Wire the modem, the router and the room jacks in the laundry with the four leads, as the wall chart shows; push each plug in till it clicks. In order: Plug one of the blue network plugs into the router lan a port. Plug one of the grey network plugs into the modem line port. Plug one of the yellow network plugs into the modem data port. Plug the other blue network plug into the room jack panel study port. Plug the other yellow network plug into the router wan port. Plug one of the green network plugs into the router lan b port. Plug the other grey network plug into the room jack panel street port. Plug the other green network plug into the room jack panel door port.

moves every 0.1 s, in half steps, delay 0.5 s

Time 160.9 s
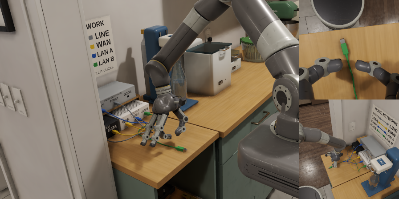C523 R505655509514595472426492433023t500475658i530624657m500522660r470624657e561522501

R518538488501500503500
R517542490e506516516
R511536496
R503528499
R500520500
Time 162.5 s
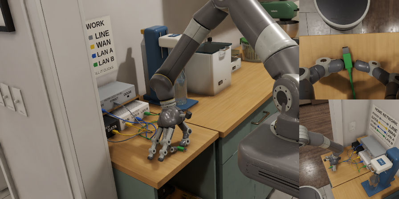C523 R508667507514595473428491431016t500479657i530624657m500519660r470624657e560527505

Rt500510494i500491507r500492506
R500494500t500510495i500492506m500485492r500492506
R500484500t500506498i500492506m500491497r500492506
R500476500t500505498i500492505m500493498r500492505
R500470500i500492505r500492505
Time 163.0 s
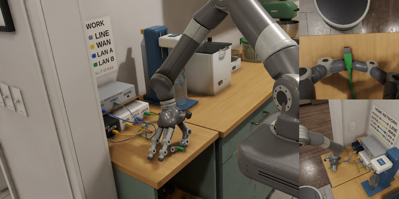C523 R508667507514595473428491431011t500481657i530623658m500515659r470622659e560527505

R500464500i500492505r500492505
R500464500i500492505r500492505
R501478498i500492505r500492505
R500492500i500493503r500491504
hold
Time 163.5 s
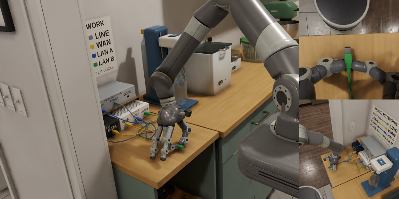C523 R508663507514595473428491431010t500481657i530610668m500514660r470610668e562524503

hold
Ri500497501r500498501
hold
R501498503500502500500
R505490513500516500500
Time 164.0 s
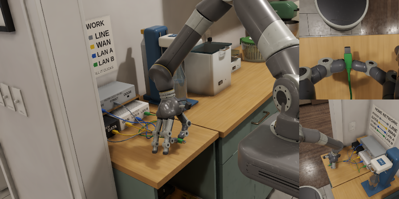C523 R508657507514595473428491431010t500481657i530598675m500515660r470597675e563521501

R512480527500530500500
R513476534500536500500m500492496
R513476534500536500500t500507497m500490495
R512476532501536498500t500508496m500488494
R510476533501538498500t500509495m500486492
R507478534500538500500t500510495m500484492
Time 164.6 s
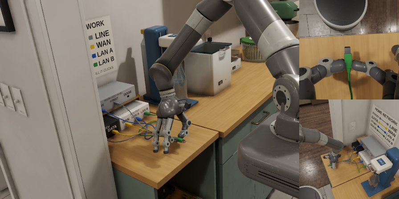C523 R509655509512595472423491437010t500481657i530595676m500515660r470594676e566519500

R504480535500536500500t500511494m500483490
R500480535500536500500
R494478533500536500500t500512494m500482491
R492480534500536500500
R489482535500536500500
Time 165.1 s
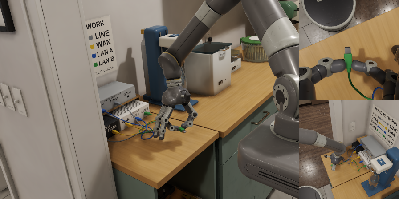C523 R512649518502595470405492469010t500482657i530595676m500514659r470594676e572516499

R488484536500536500500
R487484534498538499500
R486482536500538500500
R486482536500536500500
R485482533500536500500
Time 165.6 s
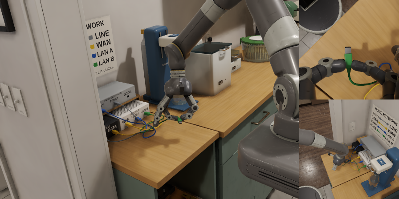C523 R510643528492595471400493503009t500482657i530595676m500514660r470594676e574515498

R485484533500536500500
R485484535500536500500
R484484532500538500500
R482484531500538500500
R481484533500536500500
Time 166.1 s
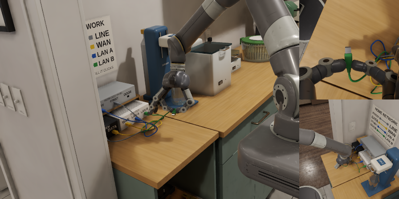C523 R506638538483595475408494538009t500482658i530595676m500514660r470594676e573514497

R477486532500536500500
R477488532500536500500
R476488529502536501500
R476486529502538501500
R474486528500536500500
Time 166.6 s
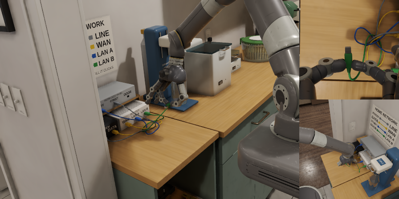C523 R502634547476595482427494568009t500482658i530595676m500514660r470594676e571514496

R474488530500536500500
R474490530500538500500
R474488528500536500500
R474488528502536501500e482504496
R474490530502538501500
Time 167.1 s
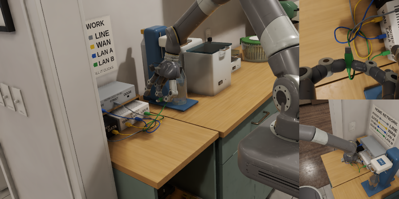C523 R495630556471595491456495590009t500482658i530595676m500514660r470594676e566514495

R474494530500536500500
R473498525500536500500
R472502525500536500500
R472506525502536501500
R472512525502536501500
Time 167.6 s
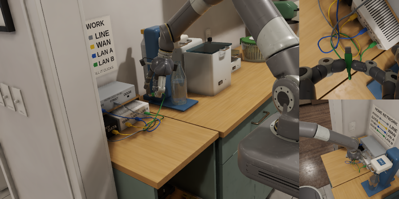C523 R488627564470595501490495599009t500482658i530595676m500514660r470594676e560515493

R472516523500538500500
R472520523500538500500
R471520522502536501500
R471520522502536501500
R471520522502536501500
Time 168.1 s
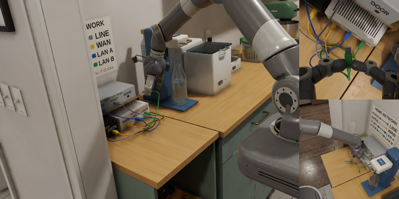C523 R480628572472595511525496597009t500482658i530595676m500514660r470594676e550519492

R471520522502536501500
R471516520502534501500
R484510512502520501500
hold
R502498501t500510494i500499501m500484492
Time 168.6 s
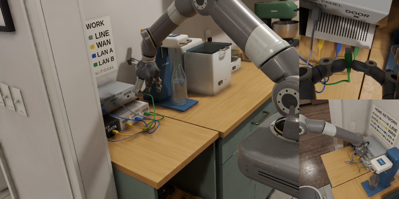C523 R472633578477595520558497581009t500482658i530595676m500514660r470594676e538527491

R500498500500500500500t500507496i500498501m500490496r500499501
R498500499t500506497m500492497
Ri500499500
hold
Ri500501500r500501499
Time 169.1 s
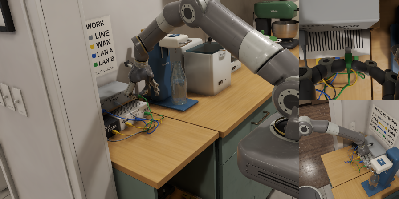C523 R468636582481595524573497568009t500482658i530595676m500514660r470594676e533531491

hold
hold
hold
hold
hold
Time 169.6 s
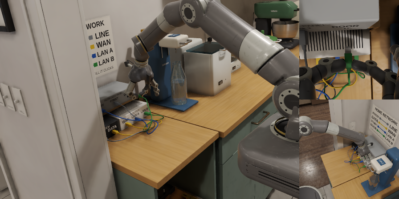C523 R468636582481595524573497568010t500482658i530594676m500515661r470594676e532532491

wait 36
R499502502
R490510507501500498500
R481518513502498496500
R474516519502498496500
R476510520502498496500
R481504518
R485500513
